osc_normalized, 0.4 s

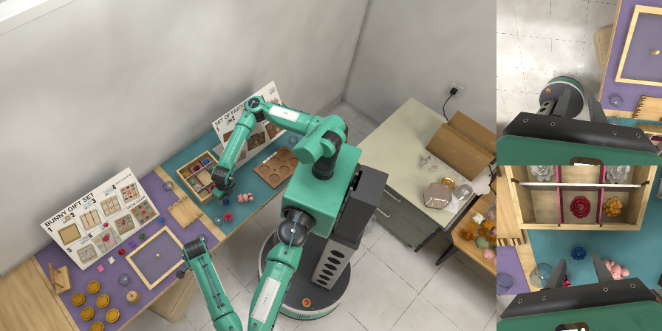R 464 67 57, -1 0 -100, -24 -97 0, 52. L 356 440 178, -1 0 -100, 90 -44 -1, 35. Base. Camera -29 740 1630, 25 -48 -84, -90 -44 -2

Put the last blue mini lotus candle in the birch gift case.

[-0.008, 0.013, -0.213, -0.002, 0.001, 0.014, 0.06, 0.000, 0.000, 0.000, 0.000, 0.000, 0.000, 0.36, 0.000, 0.000, 0.000]
